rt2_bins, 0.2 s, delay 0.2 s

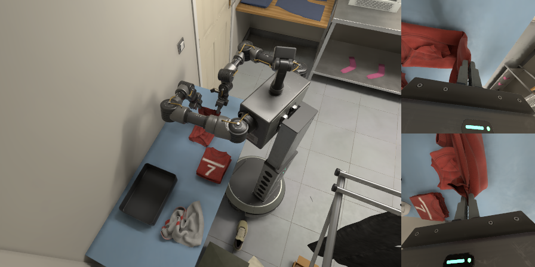R 392 54 169, 1 33 -94, 37 -88 -30, 5. L 518 111 170, -3 -32 -95, 37 -88 29, 4. Base. Camera -310 804 1573, 40 -33 -85, -70 -71 -6

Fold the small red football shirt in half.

0 128 124 128 129 127 125 255 129 123 128 128 128 124 255 128 128 131
